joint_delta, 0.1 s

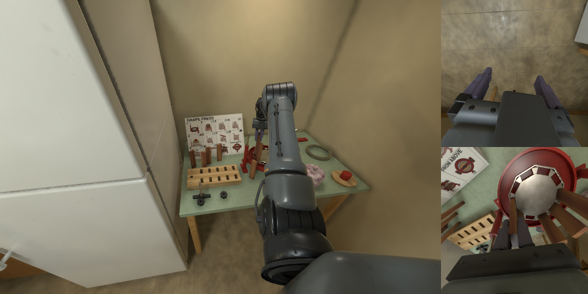R joints 3 121 -105 58 27 68 21, -4 -854 964, 2 13 -99, -100 9 0, 17. L joints -11 -3 -8 118 -16 -108 23, 350 160 691, 0 0 -100, 0 -100 0, 94. Torso joints 398. Base. Head -85 37. Camera 167 -87 1465, 6 -80 -60, -100 -8 0

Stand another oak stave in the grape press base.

R498486500501497491498483 B500500500 E500500
